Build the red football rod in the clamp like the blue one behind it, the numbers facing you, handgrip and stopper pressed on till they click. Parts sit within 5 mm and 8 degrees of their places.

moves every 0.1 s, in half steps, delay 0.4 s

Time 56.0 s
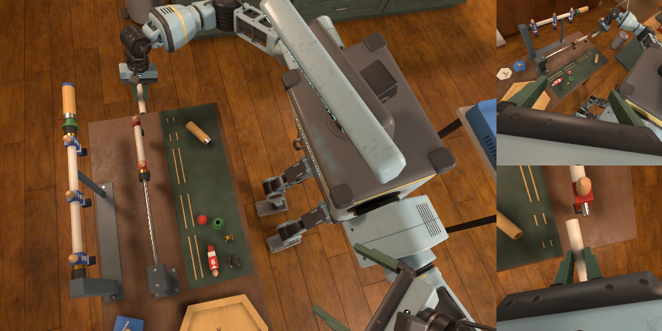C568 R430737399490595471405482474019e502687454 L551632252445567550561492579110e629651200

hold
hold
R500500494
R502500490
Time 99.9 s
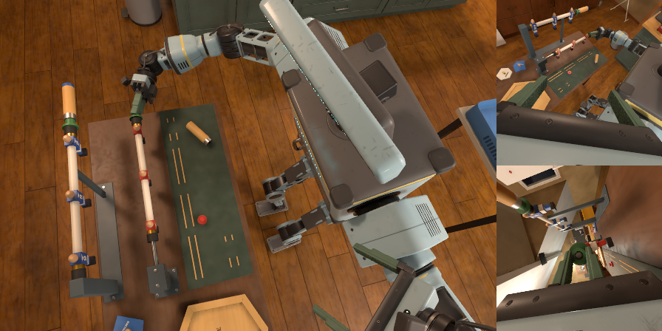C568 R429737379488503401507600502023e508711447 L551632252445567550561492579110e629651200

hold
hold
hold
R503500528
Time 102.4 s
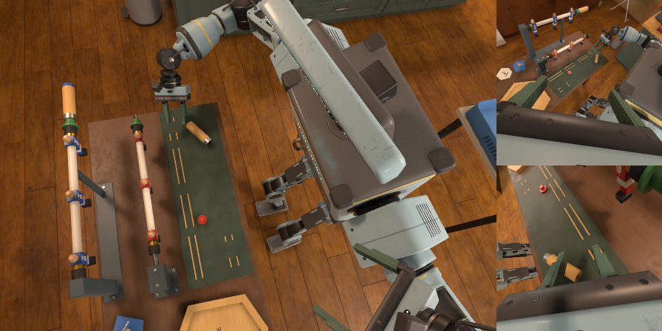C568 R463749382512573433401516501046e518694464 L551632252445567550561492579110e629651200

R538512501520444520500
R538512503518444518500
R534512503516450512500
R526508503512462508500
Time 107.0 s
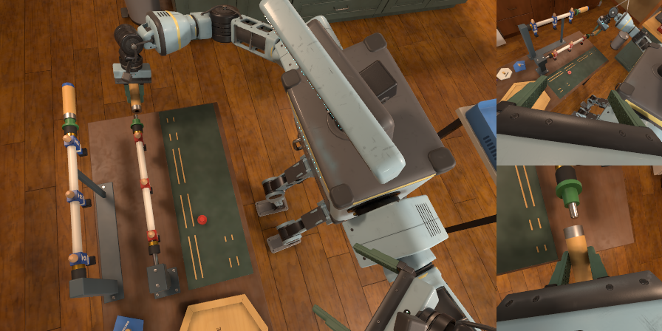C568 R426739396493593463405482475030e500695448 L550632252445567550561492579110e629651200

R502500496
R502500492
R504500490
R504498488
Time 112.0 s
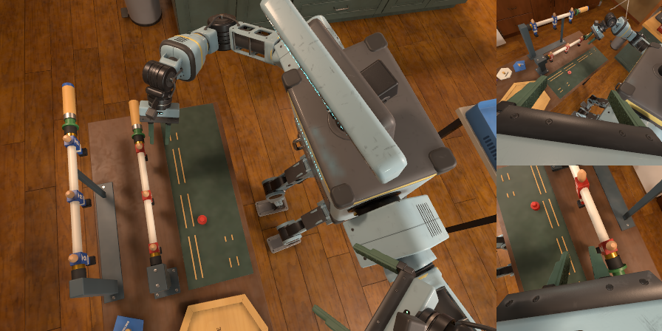C568 R455728351491583445402484492034e500701444 L551632252445567550561492579110e629651200

R558548429486506494500
R558548431486506494500
R556548431486508494500
R554544435486506494500
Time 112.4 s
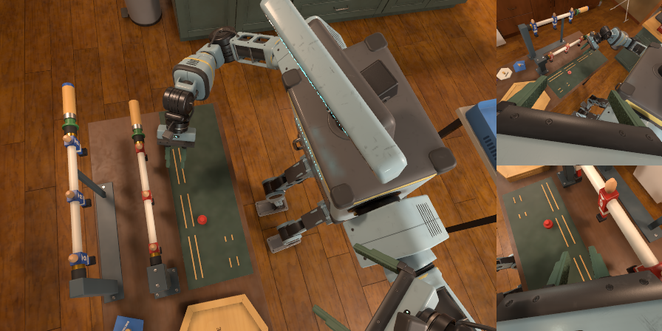C568 R468738335492576436401490500034e502711440 L551632252445567550561492579110e629651200

R547540443488504494500
R535530457490504494500
R525520471494504496500
R514510486
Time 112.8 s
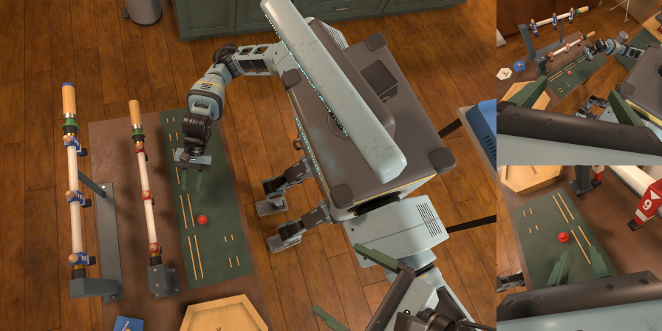C568 R481748320492569428400495506034e506723432 L551632252445567550561492579110e629651200

R504504496
hold
hold
R498512486
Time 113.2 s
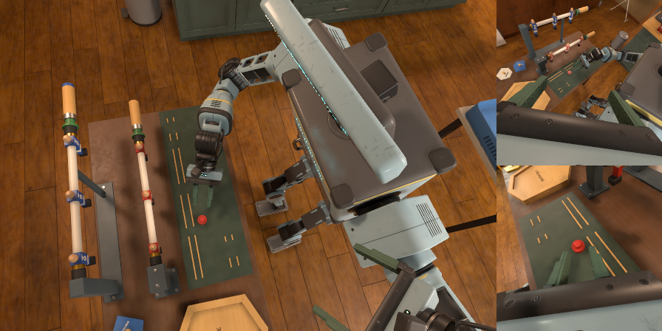C568 R489755310493564424400500509034e512732426 L551632252445567550561492579110e629651200

R497524470
R497528466
R497524470
R497522474
R497518478
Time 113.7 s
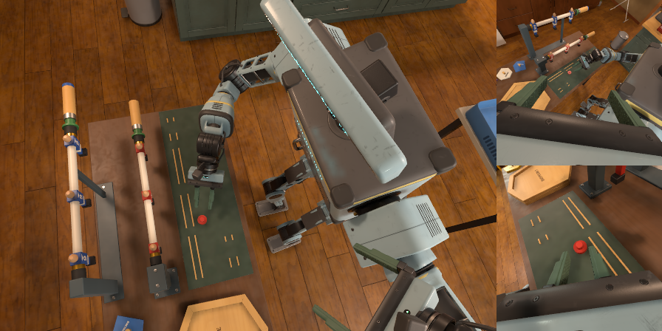C568 R489755309493564424400500510034e512733424 L551632252445567550561492579110e629651200

R498510488
R500504494
hold
R500500500498500500466
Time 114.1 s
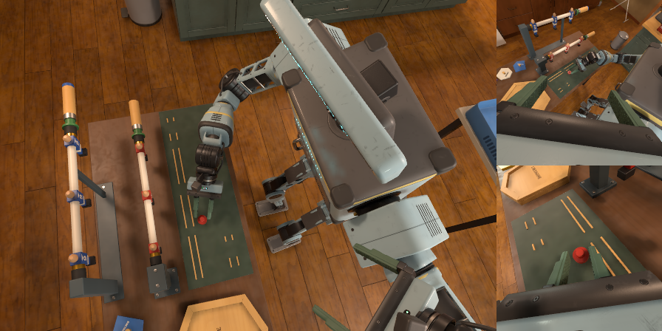C568 R489762301493564424400500509034e512736417 L551632252445567550561492579110e629651200

hold
R500500502500500500500
hold
hold
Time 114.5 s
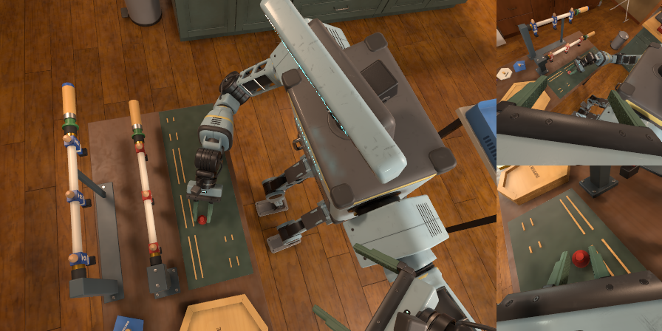C568 R488763299493564424400500510034e512736415 L551632252445567550561492579110e629651200

hold
R500482508506500502500
R498468518516498504500
R495480536534496509500
R493500554552496511500
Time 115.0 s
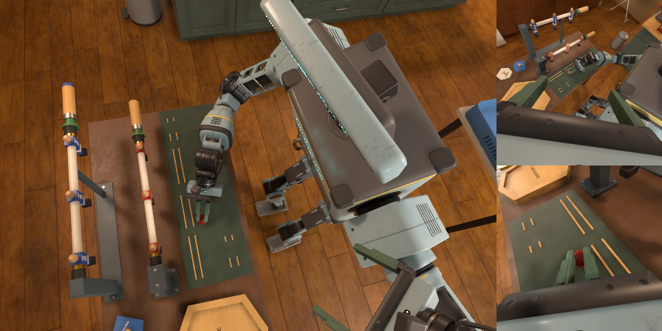C568 R488763299493564423400500510015e513736416 L551632252445567550561492579110e629651200

R493508564560494511500
R492508566562492509500
R492508568564492509500
R492506570562492507500
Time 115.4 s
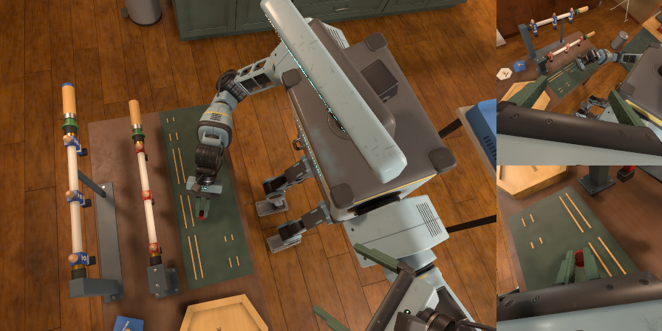C568 R488759304491573432400495508015e508733415 L551632252445567550561492579110e629651200

R494504570562490503500e451452465
R494502568562490501500e443432463
R492498570564490499500e443422459
R492496570564492497500e451420457
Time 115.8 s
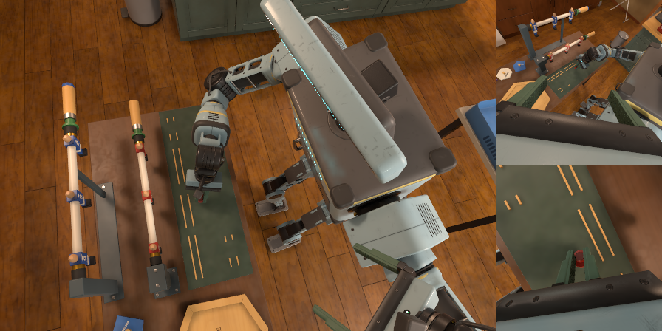C568 R486761316487593464401486500015e499725410 L551632252445567550561492579110e629651200

R494498568562492495500e461426453
R495496564558492495500e469432451
R497504548544496495500e481452460
R497512528526498497500e491472472
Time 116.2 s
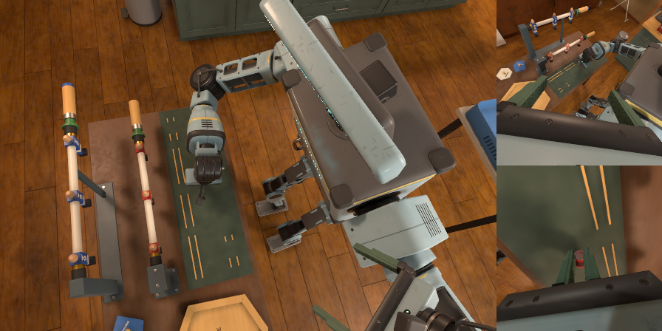C568 R485761333484598514402487483015e488712402 L551632252445567550561492579110e629651200

R500520512512500498500e496486482
R500522502e498496490
R500516500e500500496
R500506500498500500518
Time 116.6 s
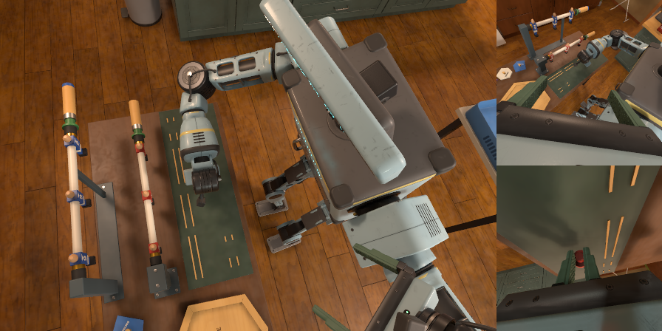C568 R484762346485584552403498475015e481699393 L551632251445567550561492579110e629651200

hold
hold
hold
hold
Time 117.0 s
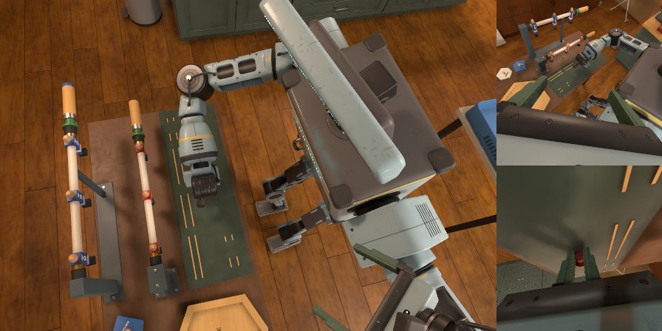C568 R484766348486581556403500474015e481697390 L551632252445567550561492579110e629651200

hold
R502480490496500498513e492478496
R502464484488500498500e486454502
R500468496468500493500e483438552
R498484518448500485500e493454614
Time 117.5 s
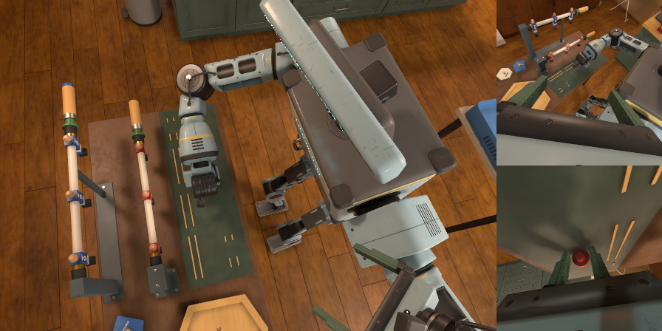C568 R484766348485582556403500474033e481697391 L551632252445567550561492579110e629651200

R495490528436500483500e512480654
R493488530434500482500e536504665
R493486530436500483500e552506659
R493484528438500485500e565498644
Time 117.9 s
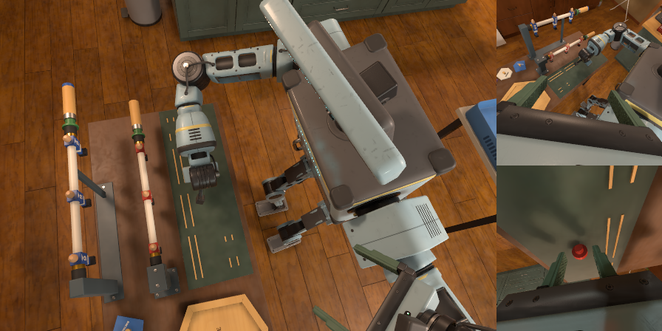C568 R484760347489590541403500474046e478689394 L551632251445566550561492579110e629651200

R493484526444500487500e567494620
R493486522452500489500
R496494514472500493500
R496496504490500498500
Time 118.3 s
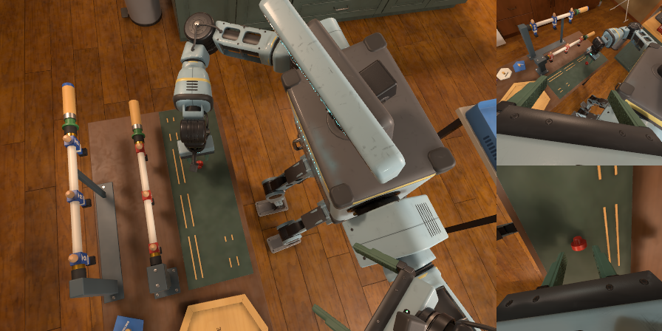C568 R483758352501600500403501474046e485687428 L550632252445567550561492579110e629651200

hold
hold
R502520494
R504536486
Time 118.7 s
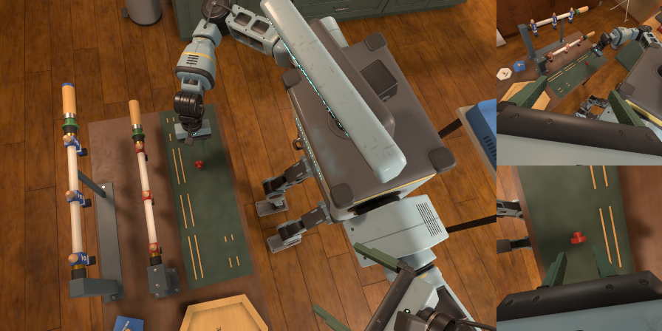C568 R481755357509594467403500474046e497686448 L551632252445567550561492579110e629651200

R504540484
R502536486
R504532488
R502530492
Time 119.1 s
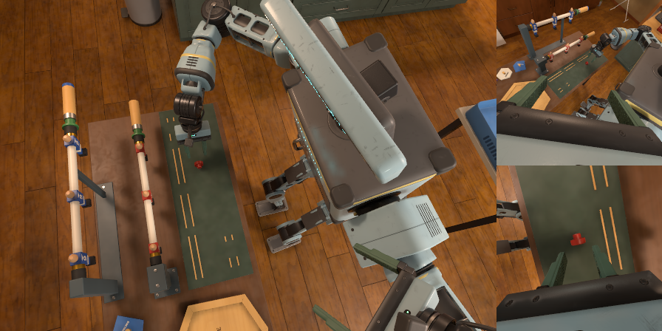C568 R482758356509594467403500474046e496686447 L551632252445567550561492579110e629651200

R500516494
R500506498
hold
R500500500500500500460
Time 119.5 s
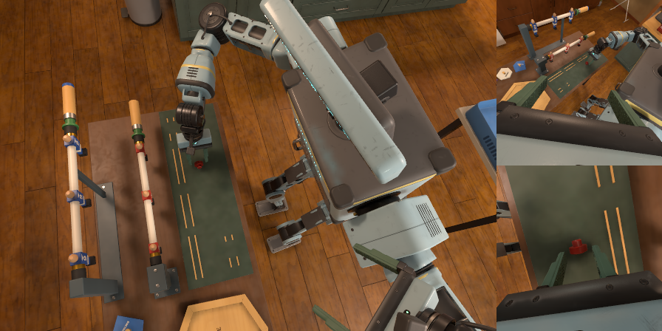C568 R482765353509594467403500474046e495691444 L551632252445567550561492579110e629651200

R500500500500500500460
R500500500500500500460
R500500500500500500469
hold
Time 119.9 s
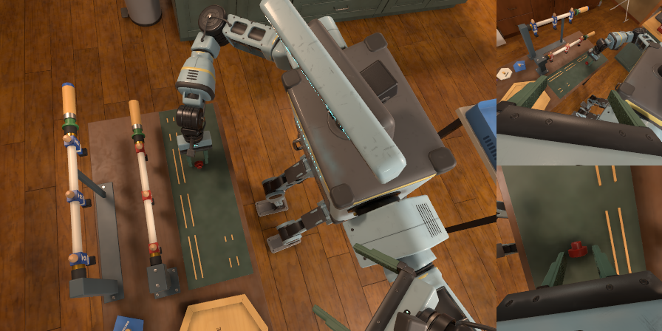C568 R482767352509594467403500474046e494692443 L551632252445567550561492579110e629651200

hold
R500470502
R496444508
R477438531500500504500
R459448559500500506500e525460543
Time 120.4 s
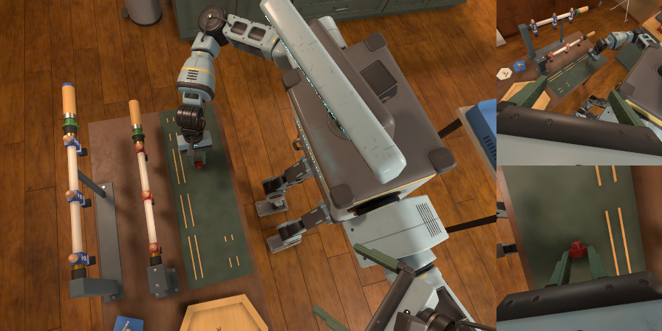C568 R482767352509594467403500474030e494692443 L551632252445567550561492579110e629651200

R446458577500500506500e533460549
R440466585502500508500
R438470585502500508500
R438470583502500508500
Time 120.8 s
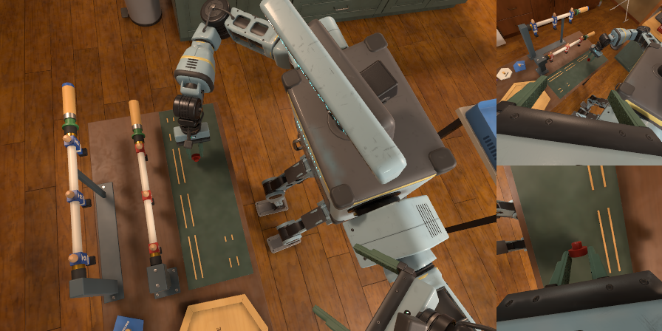C568 R479756357507594467403498474030e496688447 L551632251445567550561492579110e629651200

R434472584502502510500
R432472582502502510500
R428472580502500510500
R424472576502500510500
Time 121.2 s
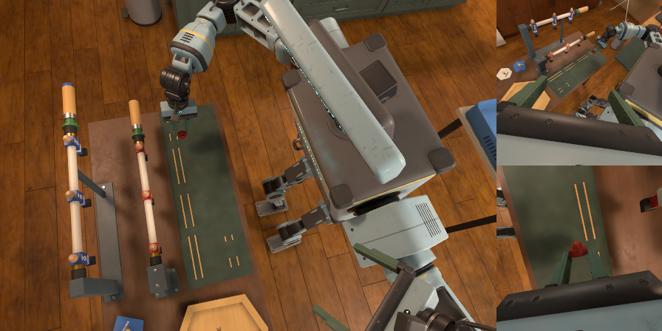C568 R466749375502595468404493474030e504681457 L551632252445567550561492579110e629651200

R416476566502500510500
R413480556502500508500
R413484540502500508500e469496475
R422490520502502506500
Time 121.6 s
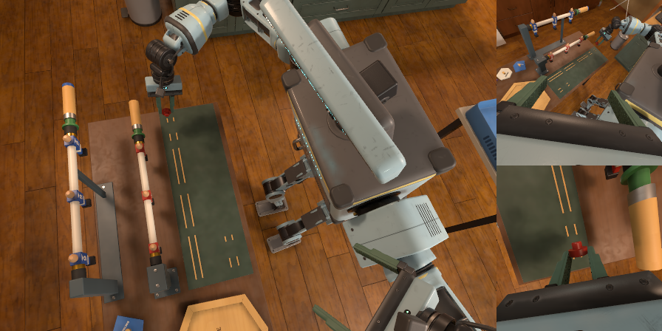C568 R450743393495595469404487474030e509677462 L551632252445567550561492579110e629651200

R436494497
R456500481500500502500
R476502483
hold
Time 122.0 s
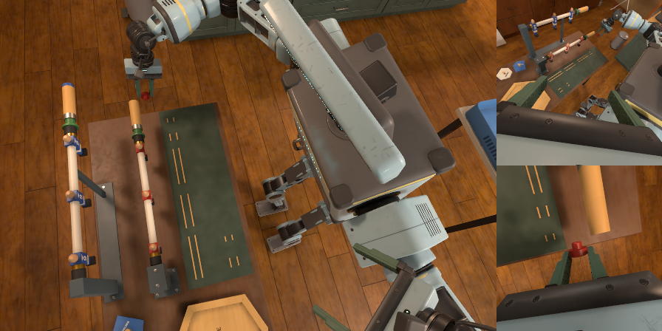C568 R432739404490595469405481474030e506677459 L550632252445567550561492579110e629651200

R500500498
hold
hold
R500500498
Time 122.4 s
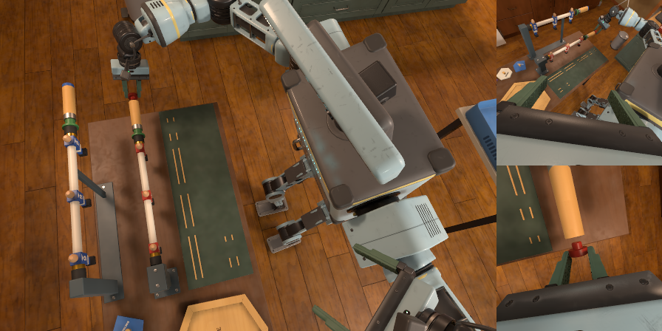C568 R423738401489595470405480474030e499678452 L550632251445567550561492579110e629651200

R502500494
R502500492
R502500490
R502500490
R502500490
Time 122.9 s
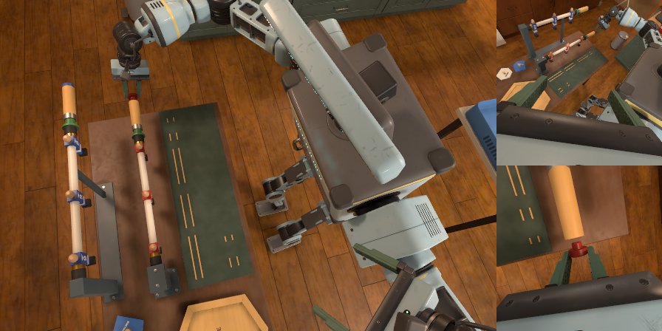C568 R424738401488595470405480474030e499678452 L551632252445567550561492579110e629651200

R502500492
hold
hold
hold
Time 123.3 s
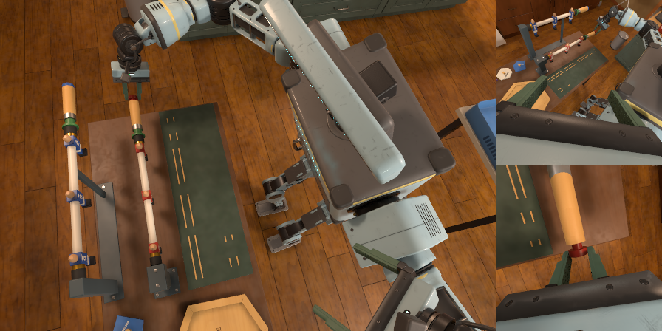C568 R424738399488595470405480474030e499678452 L551632252445567550561492579110e629651200

R504500488
R507500474
R507500470
R509500462
R509500460
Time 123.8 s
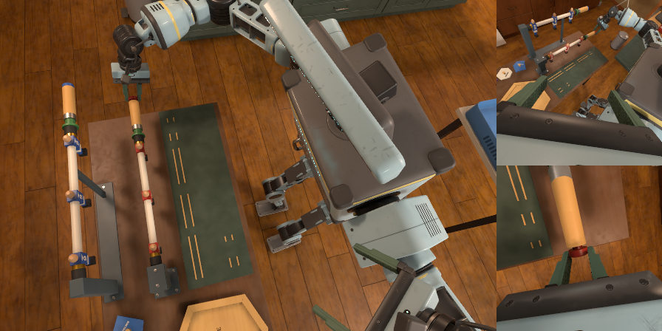C568 R424738398488595470405480474030e498678452 L551632252445567550561492579110e629651200

hold
hold
R504500482
R500500500
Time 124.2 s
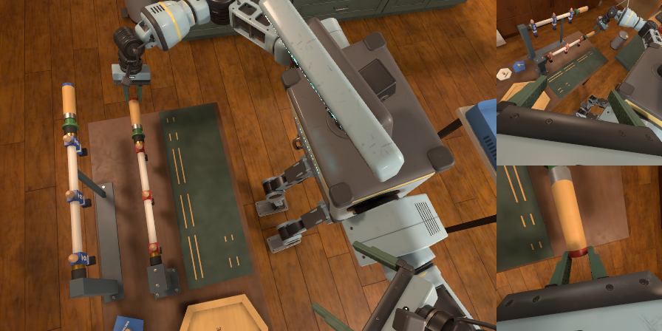C568 R425738396487595472405480475030e498678451 L550632253445567550562492578110e629651200

R498500506
R498500506
R498500506
hold
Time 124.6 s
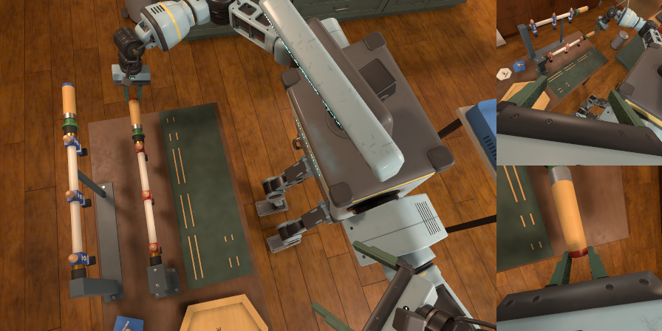C568 R425738396487595472405480475030e498678451 L550632253445567550561492579110e629651200

hold
hold
R498500504
R498500500502500500516
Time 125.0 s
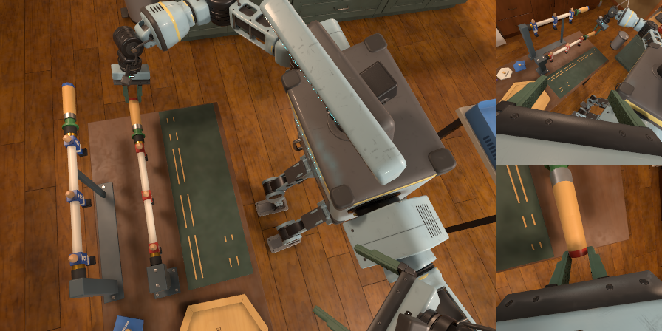C568 R425738396489595469405480474030e498678451 L551632251445567550561492579110e629651200

hold
R500500500
hold
hold
hold
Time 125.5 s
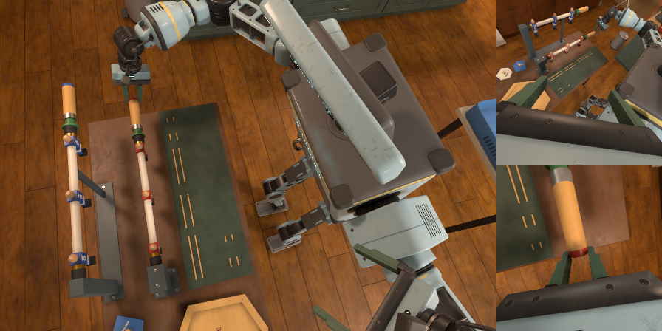C568 R425738397489595470405480474036e498678451 L551632252445567550561492579110e629651200

R502480514
R501458528500500500540
R505438540500500500540
R509426548500500500540
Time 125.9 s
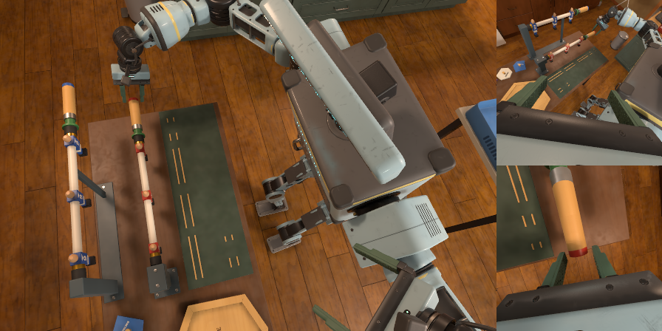C568 R425738397489595470405480474046e498678451 L551632252445567550561492579110e629651200

R509424548500500500540
R509430544500500500527e520474518
R507444534
R505460526
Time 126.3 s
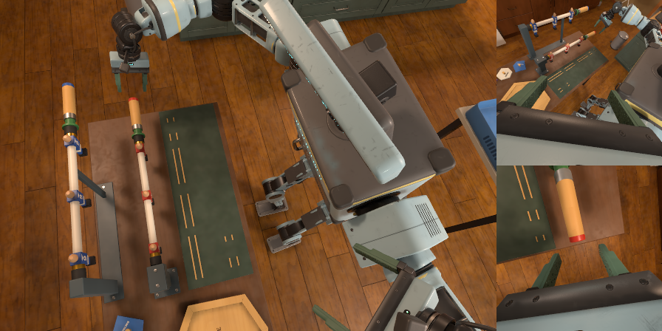C568 R425728403488595470405480474075e500676454 L551632252445567550561492579110e629651200

R504480514
R500494504
hold
hold
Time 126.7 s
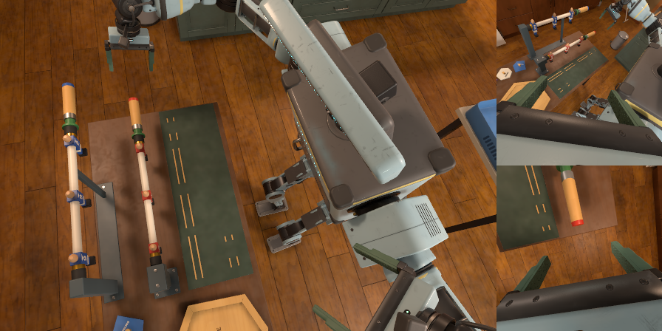C568 R427714412488595470405480474109e505671458 L551632252445567550561492579110e629651200

hold
hold
hold
hold
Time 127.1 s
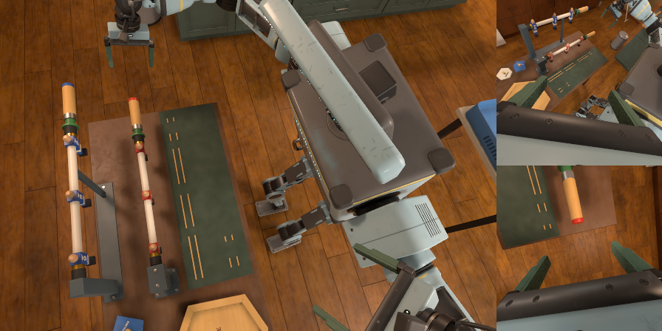C568 R427713413488595470405480474109e505670458 L551632252445567550561492579110e629651200

hold
hold
hold
hold
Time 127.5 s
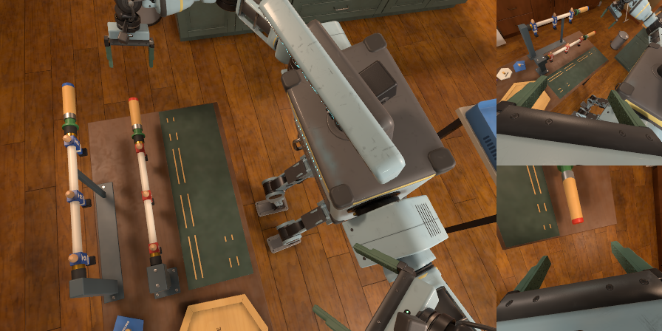C568 R427713413488595470405480474109e505670458 L551632252445567550561492579110e629651200

hold
hold
hold
hold
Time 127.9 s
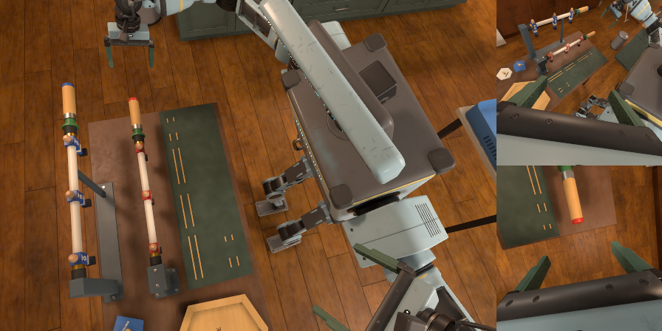C568 R427713413488595470405480474109e505670458 L551632252445567550561492579110e629651200

done
